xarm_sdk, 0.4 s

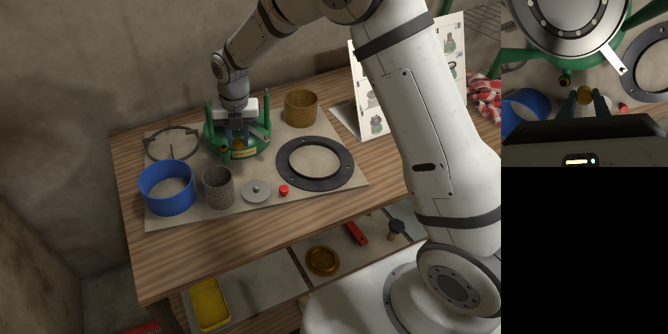R 592 150 120, 1 0 -100, -36 -93 -1, 30. Base. Camera -30 349 697, 65 -24 -72, -39 -92 -5
arm.set_servo_cartesian([591.9, 150.0, 120.0, -179.7, -0.4, -21.4])
arm.set_gripper_position(230)
base.move(0.0, 0.0, 0.0)

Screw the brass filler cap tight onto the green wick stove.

arm.set_servo_cartesian([620.3, 179.8, 130.0, -179.6, -0.8, -3.7])
arm.set_gripper_position(180)
base.move(-0.2, 0.0, 0.0)
